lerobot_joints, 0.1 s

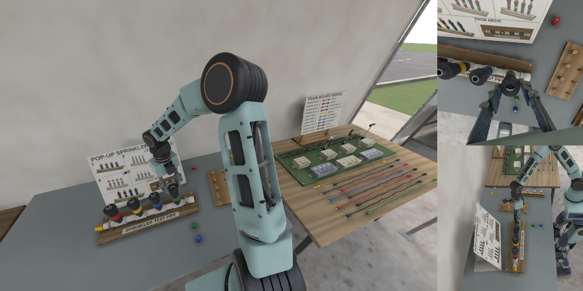R joints 8 31 37 108 -24 48 -165, 462 169 186, 0 1 -100, 44 -90 -1, 47. Torso joints 406. Base. Camera 1 106 755, 74 -27 -62, -34 -94 0
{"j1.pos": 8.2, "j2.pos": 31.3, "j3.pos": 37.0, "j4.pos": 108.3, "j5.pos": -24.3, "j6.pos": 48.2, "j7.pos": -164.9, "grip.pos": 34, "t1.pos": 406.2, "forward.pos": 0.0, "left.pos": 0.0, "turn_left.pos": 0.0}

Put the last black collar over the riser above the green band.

{"j1.pos": 7.7, "j2.pos": 32.2, "j3.pos": 36.4, "j4.pos": 108.8, "j5.pos": -25.2, "j6.pos": 46.8, "j7.pos": -164.2, "grip.pos": 26, "t1.pos": 406.3, "forward.pos": -0.1, "left.pos": -0.1, "turn_left.pos": 0.0}
